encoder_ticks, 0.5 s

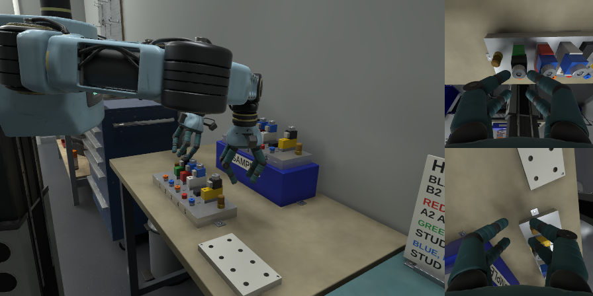R joints 87 33 -96 99 -94 83 68, 467 -100 991, 0 0 -100, -100 4 0, 32, tips 19 -24 131, 19 24 131, -19 24 131, -19 -23 131. L joints 95 53 -114 116 -74 76 -15, 338 172 969, -35 -12 -93, 31 -95 0, 25, tips 19 20 131, 19 -21 131, -19 -20 131, -19 20 131. Torso joints 781. Base. Camera 264 -788 1288, 20 93 -30, 98 -21 2
3036,2427,955,3171,980,2989,2820,32,19,-24,131,19,24,131,-19,24,131,-19,-23,131,3134,2653,756,3365,1211,2911,1875,25,19,20,131,19,-21,131,-19,-20,131,-19,20,131,781,0,0,2048

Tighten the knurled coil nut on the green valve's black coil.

3035,2426,954,3169,978,2988,2820,32,19,-24,131,19,24,131,-19,24,131,-19,-24,130,3136,2842,730,3526,1042,2671,2650,22,19,17,131,19,-19,131,-19,-18,131,-19,18,131,782,0,0,2048
